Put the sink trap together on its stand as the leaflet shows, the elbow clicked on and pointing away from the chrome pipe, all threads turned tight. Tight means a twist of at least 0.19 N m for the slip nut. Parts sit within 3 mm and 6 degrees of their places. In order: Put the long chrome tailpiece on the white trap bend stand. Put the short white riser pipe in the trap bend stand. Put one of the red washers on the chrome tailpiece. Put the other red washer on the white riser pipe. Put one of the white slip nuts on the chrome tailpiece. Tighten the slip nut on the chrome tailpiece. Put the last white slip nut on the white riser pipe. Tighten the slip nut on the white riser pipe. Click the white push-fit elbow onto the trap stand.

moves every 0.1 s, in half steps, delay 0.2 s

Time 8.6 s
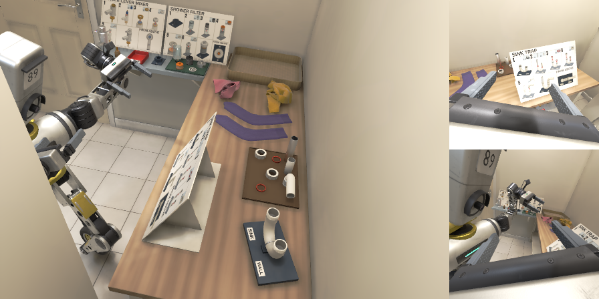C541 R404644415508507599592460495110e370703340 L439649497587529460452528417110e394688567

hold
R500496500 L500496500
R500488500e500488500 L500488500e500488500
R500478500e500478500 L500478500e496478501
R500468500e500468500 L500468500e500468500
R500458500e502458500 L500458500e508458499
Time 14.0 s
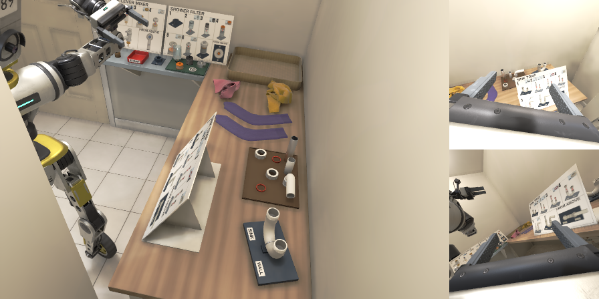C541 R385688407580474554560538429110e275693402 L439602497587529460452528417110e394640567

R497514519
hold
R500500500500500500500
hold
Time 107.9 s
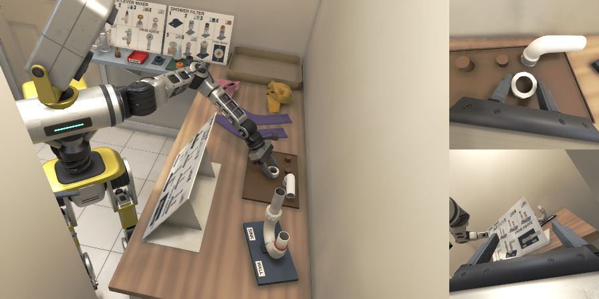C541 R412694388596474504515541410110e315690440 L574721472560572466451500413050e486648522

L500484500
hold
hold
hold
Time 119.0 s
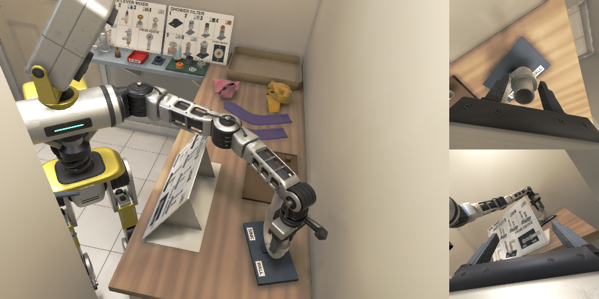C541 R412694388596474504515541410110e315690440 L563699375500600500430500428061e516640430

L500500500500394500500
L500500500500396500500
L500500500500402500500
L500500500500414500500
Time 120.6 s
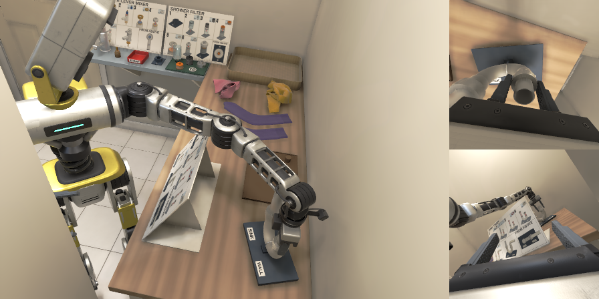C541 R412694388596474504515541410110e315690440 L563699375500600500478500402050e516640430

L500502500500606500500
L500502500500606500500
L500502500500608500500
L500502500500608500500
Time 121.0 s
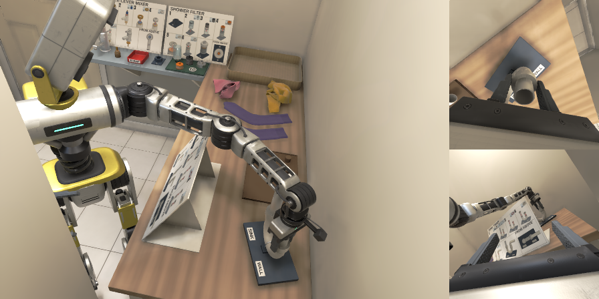C541 R412694388596474504515541410110e315690440 L563699375500600500414500449050e516640429

L500502500500606500500
L498502500500606500500
L498502500500608500500
L498502500500606500500
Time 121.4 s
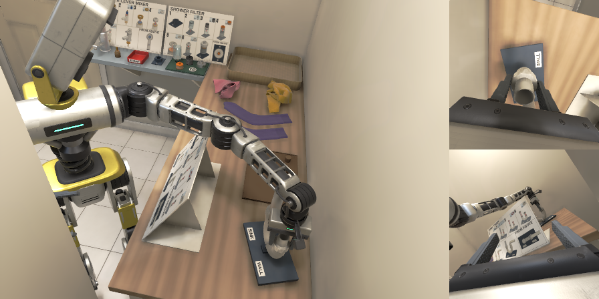C541 R412694388596474504515541410110e315690440 L563699375500600500404500528050e516640429

L498502500500598500500
L498502500500588500500
L498500500500566500500
L498500500500544500500
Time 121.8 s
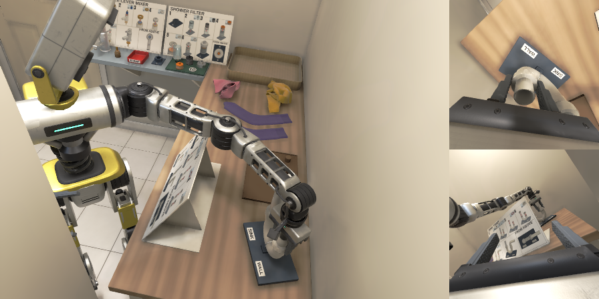C541 R412694388596474504515541410110e315690440 L563699375500600500460500592050e516641429

L498500500498522500500
hold
hold
L498500500500484500511
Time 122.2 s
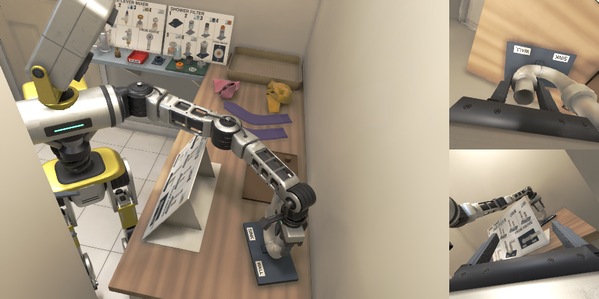C541 R412694387596474504515541410110e315690440 L563699375500600500487500599050e516641430

L498500500500466500500
L498500500498442500500
L502500500498420500500
L502500500500406500500
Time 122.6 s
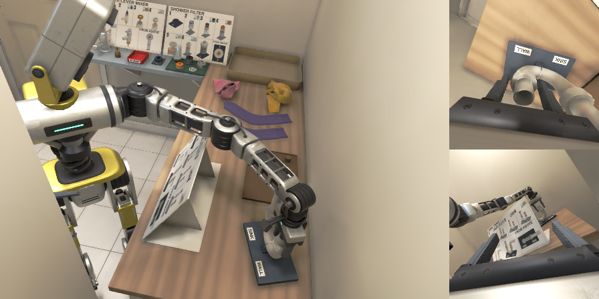C541 R412694388596474504515541410110e315690440 L563699375500600501476499597061e516641429

L500500498500398500500
L500500500500394500500
L500500500500394500500e500492500
L500500500500394500500
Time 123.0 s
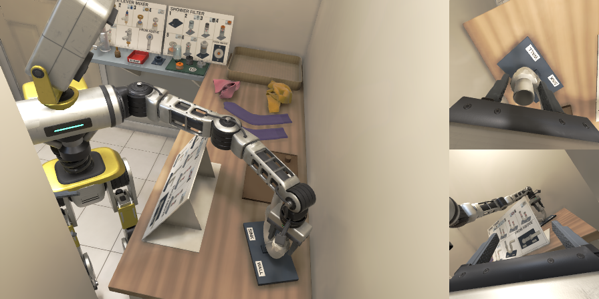C541 R412694388596474504515541410110e315690440 L563699375500600500414500551061e516641429

L500498500500392500500
L500500500500392500500
L500500500500394500500
L500500500500394500500
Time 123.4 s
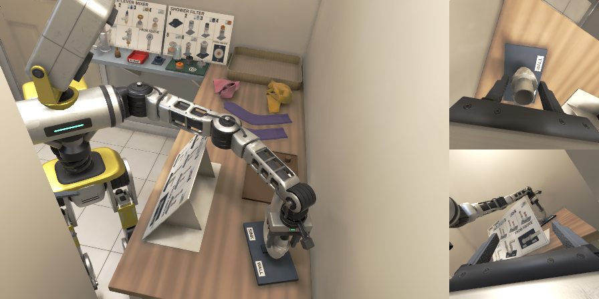C541 R412694388596474504515541410110e315690440 L563699375500600500402500481061e516640429

L500500500500392500500
L500500500500392500500
L500500500500394500500
L500500500500394500500
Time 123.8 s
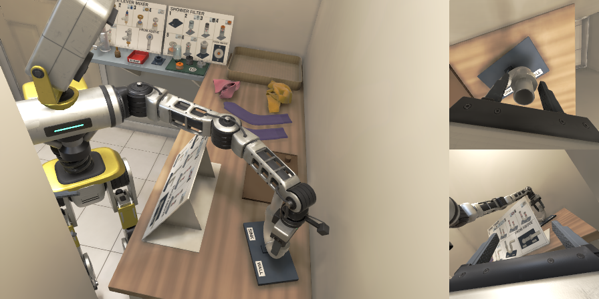C541 R412694388596474504515541410110e315690440 L563699375500600500456500410061e516640429

L500500500500394500500
L500500500500402500500
L500500500500414500500
L500500500500436500500
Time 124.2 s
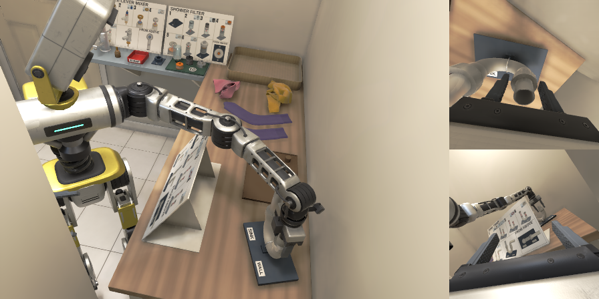C541 R412694388596474504515541410110e315690440 L563699375500600500534500406061e516640430

L498500500500460500460
L498500500500494500460
L500500500500526500460
L500500502500556500490
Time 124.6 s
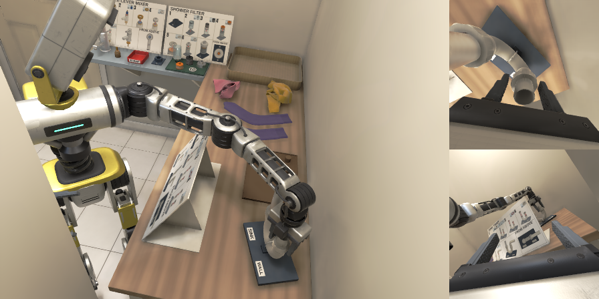C541 R412694388596474504515541410110e315690440 L563699375500600500569500427055e516640430

L500500502500578500490
L500500502502594500490
L500500500500602500500
L500500500500606500500
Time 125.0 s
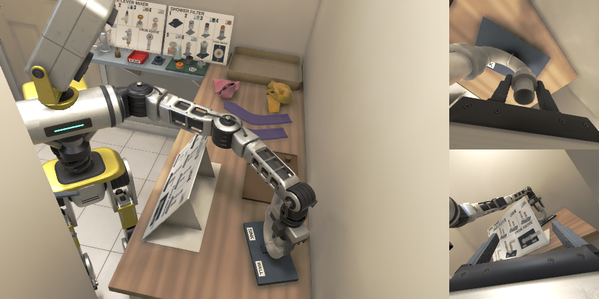C541 R412694387596474504515541410110e315690440 L563699375500600500537500407050e516640430

L500500500500608500500
L500500500500608500500
L500500500500606498500
L500500500500606500500
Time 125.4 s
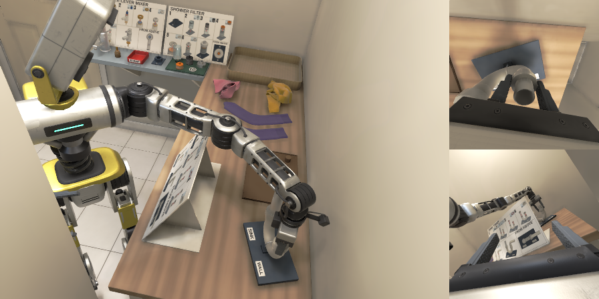C541 R412694388596474504515541410110e315690440 L563699375500600500459500409050e516640430

L500500500500608500500
L500500500500608500500
L500500500500606500500
L500500500500606500500
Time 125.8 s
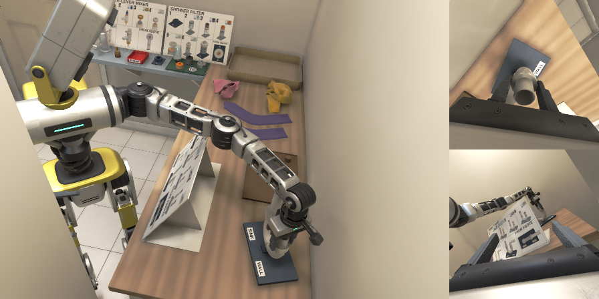C541 R412694388596474504515541410110e315690440 L563699375500600500402500478050e516640429

L498500500500608500500
L498500500498608500500
L498500500500606500500
L498500500500598500500
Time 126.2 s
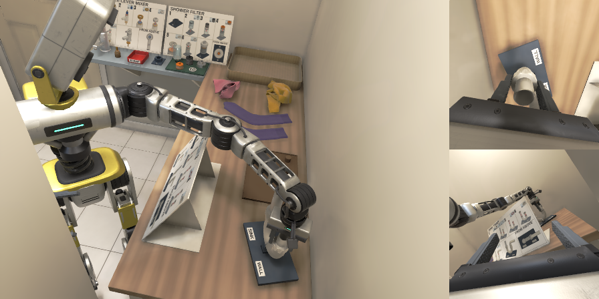C541 R412694388596474504515541410110e315690440 L563699375500600500412500548050e516641429

L498500500500586500500
L498500500500566500500
L498500500500544500500
L498500500500522500500
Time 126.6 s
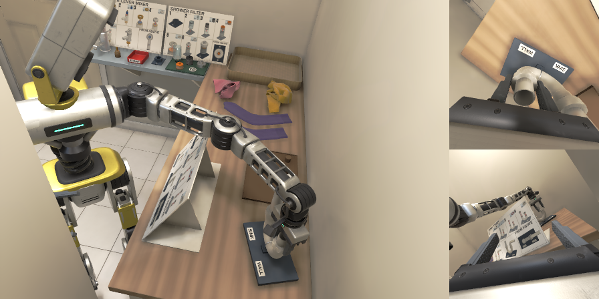C541 R412694388596474504515541410110e315690440 L563699375500600500473500596050e516641429

L498500500498508500500
hold
hold
L498500500500482500512
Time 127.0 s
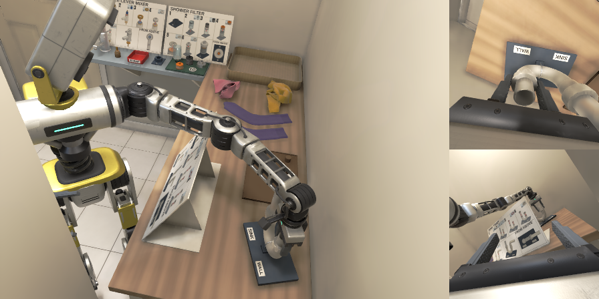C541 R412694387597474504515541410110e315690440 L563699375500600500488500599050e516641429

L498500500498464500500
L500500500498442500500
L502500500500422500500
L500500500500406500500
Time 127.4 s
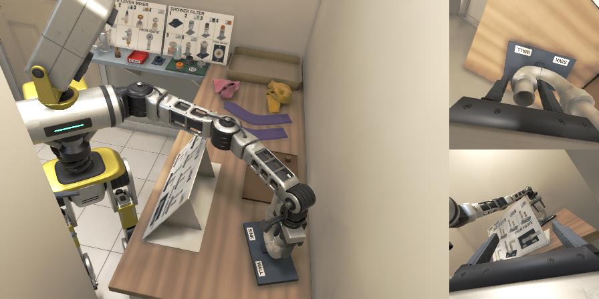C541 R412694388596474504515541410110e315690440 L563699375500600500476500597062e516641430

L500500500500398500500
L500500500500394500500
L500500498500392500500e498492500
L500500500500392500500
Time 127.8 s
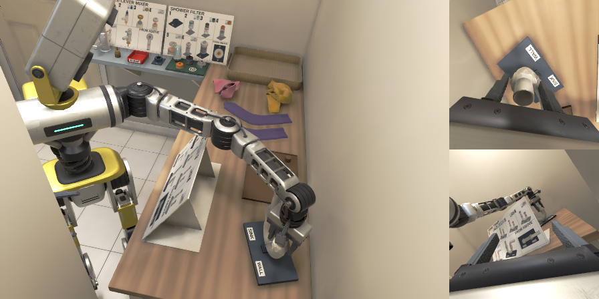C541 R412694388596474504515541410110e315690440 L563699375500600500414500551062e516641429

L500498500500394500500
L500500502500394500500
L500500500500394500500
L500500500500394500500
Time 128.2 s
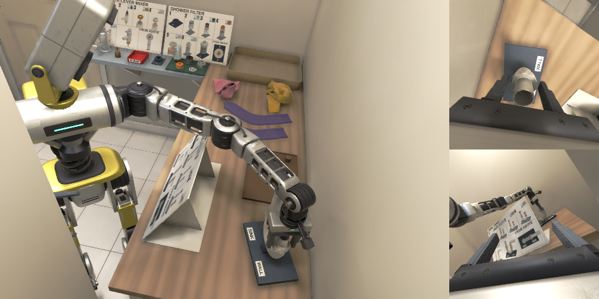C541 R412694388596474504515541410110e315690440 L563699375500600500402500481062e516640429

L500502500500392500500
L500502500500392500500
L500500500500394500500
L500498500500394500500
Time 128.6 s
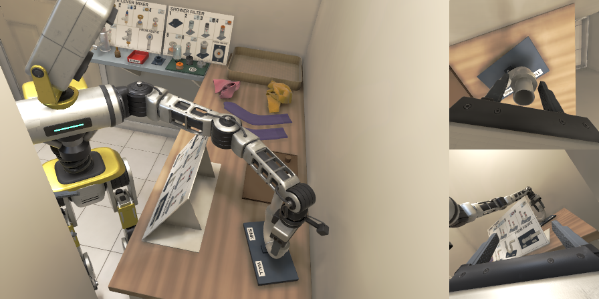C541 R412694388596474504515541410110e315690440 L563699375500600500447500415062e516640430

L500500500500394500500
L500500500500402500500
L500500500500414500500
L500500500500434500500
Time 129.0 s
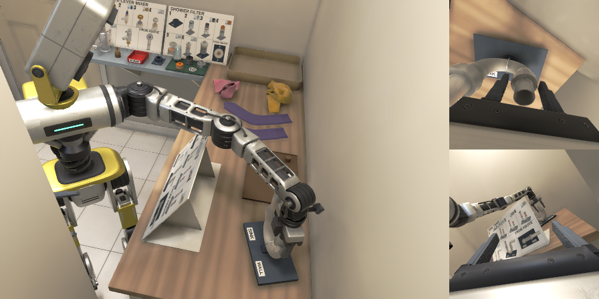C541 R412694388596474504515541410110e315690440 L563699375500600500525500403062e516640430

L500500500500460500460
L500500500500494500460
L498500500500526500460
L498500500500556500490
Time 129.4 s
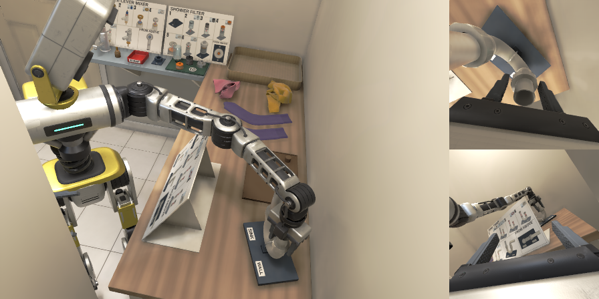C541 R412694388596474504515541410110e315690440 L563699375500600500569499428050e516640430

L500500500500578500490
L500500500500594500490
L500500500500604500500
L498500500500606500500
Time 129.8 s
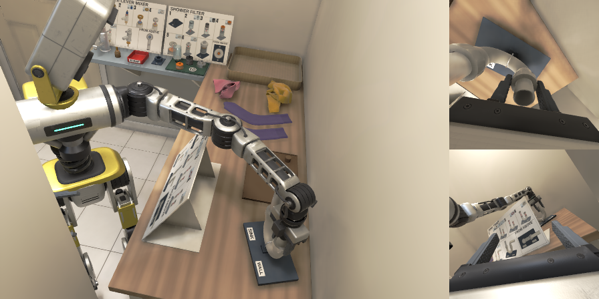C541 R412694388596474504515541410110e315690440 L563699375500600500537500407050e516640430

L498500500500606500500
L500500500500608500500
L500500500500608500500
L500500500500608500500
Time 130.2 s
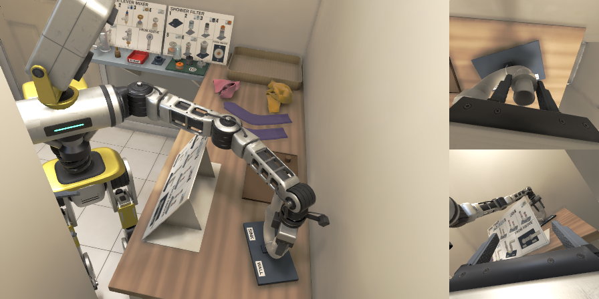C541 R412694388596474504515541410110e315690440 L563700375500600500459500409050e516640430

L500500500500606500500
L500500500500606500500
L500500500500608500500
L500500500500608500500
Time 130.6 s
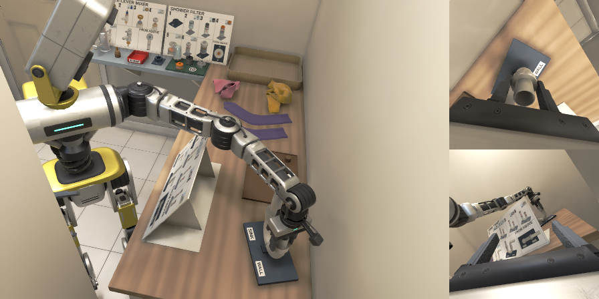C541 R412694388596474504515541410110e315690440 L563700375500600500405500468050e516641429

L500500500500606500500
L500500500500606500500
L500500500500606500500
L498500500498598500500
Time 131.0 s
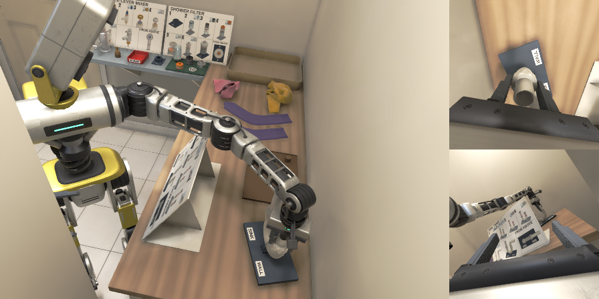C541 R412694388596474504515541410110e315690440 L563700375500600500417500556050e516641429

L498500500498586500500
L500500500500566500500
L500500500500544500500
L500500500500522500500
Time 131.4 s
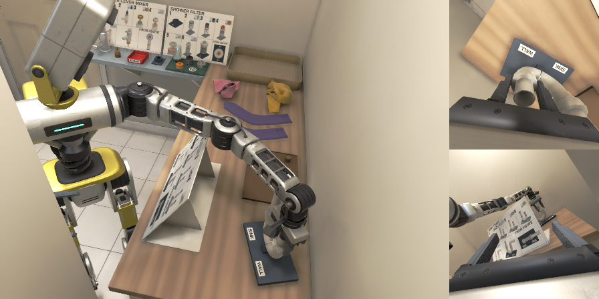C541 R412694388597474504515541410110e315690440 L563700375500600500473500596050e516641429

L498500500500508500500
hold
hold
L500500500500484500511
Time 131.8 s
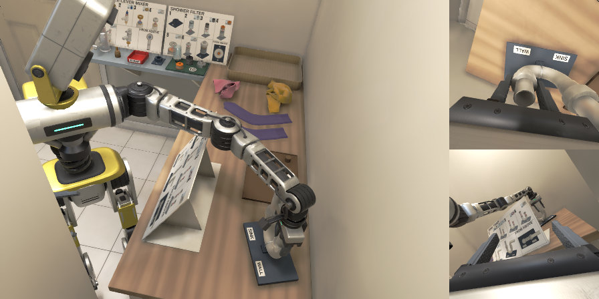C541 R412694388596474504515541410110e315690440 L563700375500600500488500599050e516641429

L500500500500464500500
L500500500498442500500
L500500500500422500500
L500500502500406500500
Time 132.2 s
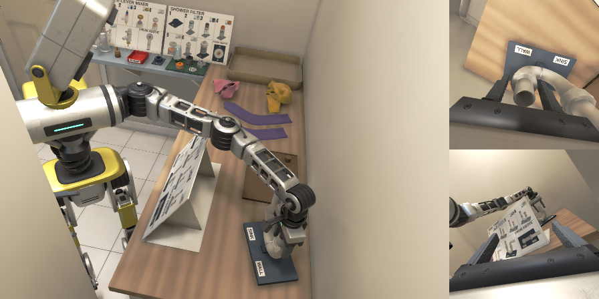C541 R412694388596474504515541410110e315690440 L563700375500600500470500595061e516641430

L498500500500398500500
L500500500500394500500
L500500500500394500500
L500500500500394500500e502492498
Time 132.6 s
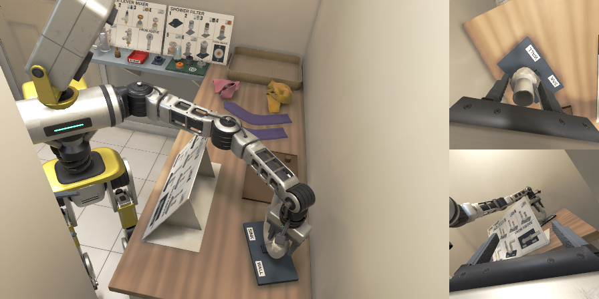C541 R412694388596474504515541410110e315690440 L563700375500600500420500559061e516641430

L500500500500392500500
L500498500500392500500
L500500500500394500500
L502500500500394500500
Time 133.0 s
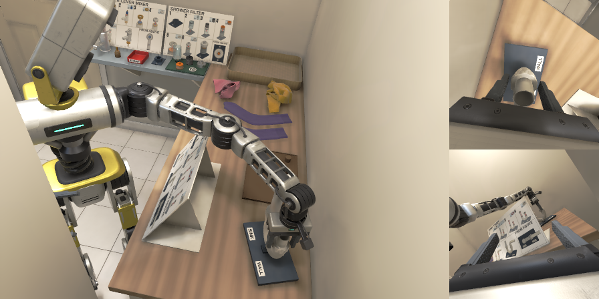C541 R412694388596474504515541410110e315691440 L563700375500600500402500481061e516640430

L500500500500392500500
L500500500500392500500
L500500500500394500500
L500500500500394500500
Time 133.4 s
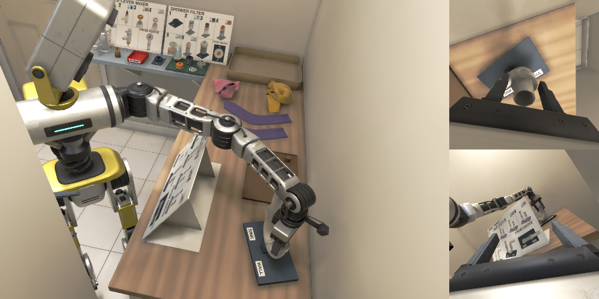C541 R412694388596474504515541410110e315690440 L563700375500600500447500415061e516640430

L500500500500394500500
L500500500500402500500
L500500500500414500500
L500500500500436500500
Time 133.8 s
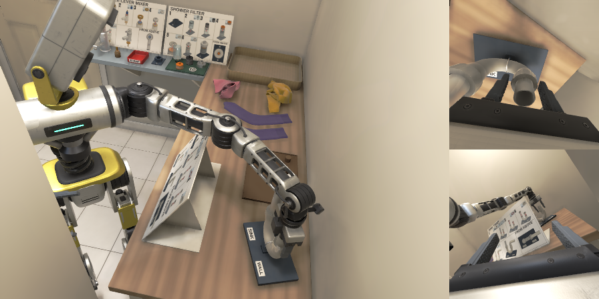C541 R412694388596474504515541410110e315691440 L563700375500600500525500403061e516640430

L500500500500460500460
L500500500500492500460
L500500500500526500460
L498500500500556500490
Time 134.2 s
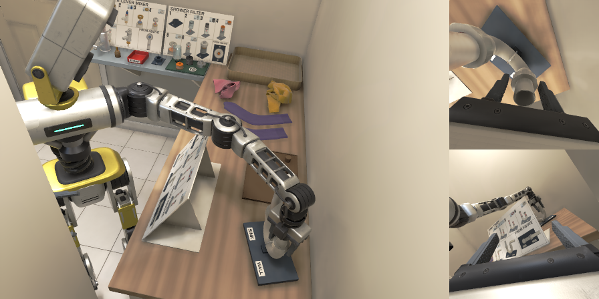C541 R412694388596474504515541410110e315691440 L563700375500600500569500428050e516640430

L500500500500578500490
L500500500500594500490
L500500500500602500500
L500500500500604500500
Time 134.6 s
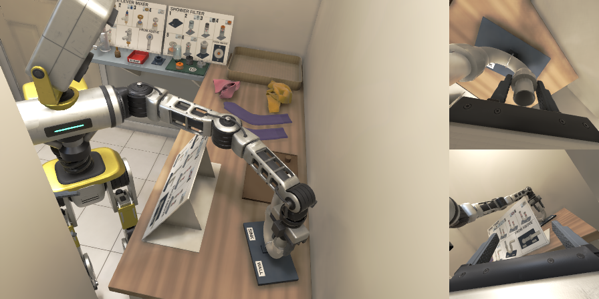C541 R412694388596474504515541410110e315691440 L563700375500600500537500407050e516640430

L500500500500606500500
L500500500500606500500
L500500500500606500500
L500500500500606500500
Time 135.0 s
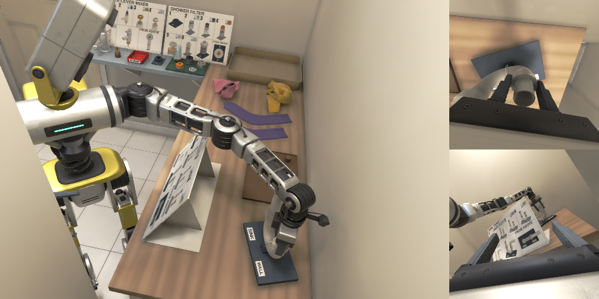C541 R412694388596474504515541410110e315691440 L563700375500600500451500413050e516641429

L500500500500606500500
L500500500500608500500
L500500500500608500500
L500500500500606500500
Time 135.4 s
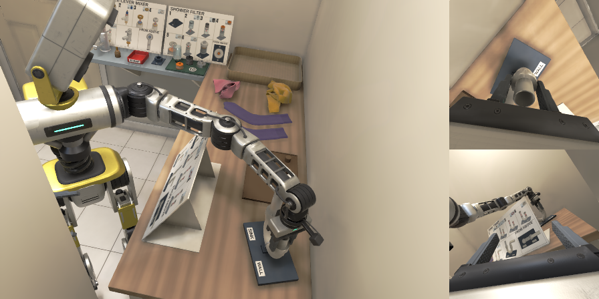C541 R412694388596474504515541410110e315691440 L563700375500600500406500466050e516641429

L500500500500604500500
L500500500500598500500
L500500500498586500500
L500500500498566500500
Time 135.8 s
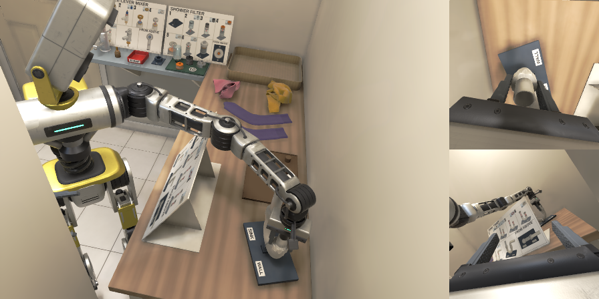C541 R412694388596474504515541410110e315691440 L563700375500600500415500553050e516641429

L500500500500548500500
L496500497500532500490
L498500500500514498490
L500500502500506500490
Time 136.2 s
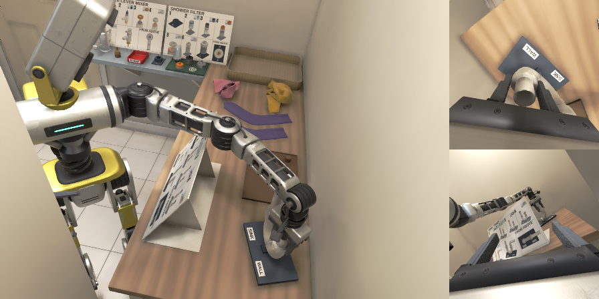C541 R412694388596474504515541410110e315691440 L563700375500600500442500581051e516641429

hold
hold
hold
hold
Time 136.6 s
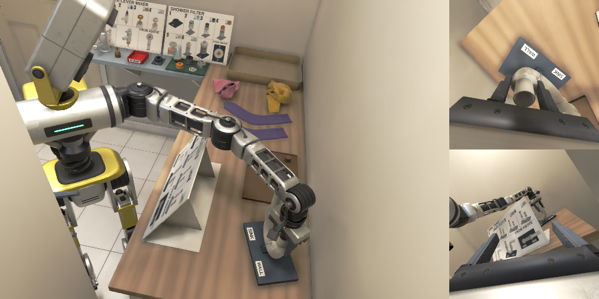C541 R412694388596474504515541410110e315691440 L563700375500600500446500584050e516641430

L500500500500504500512
hold
hold
hold
L500488500
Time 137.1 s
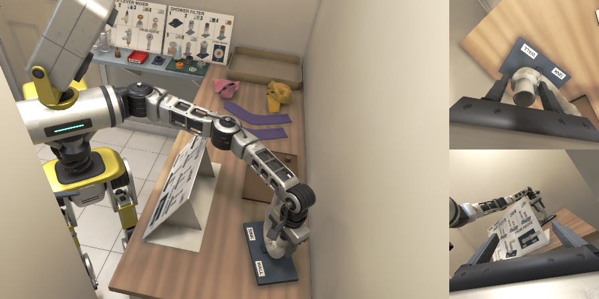C541 R412694388596474504515541410110e315691440 L563700375500600500447500585062e516641429

L500466500
L500446500
L498434502
L500430500
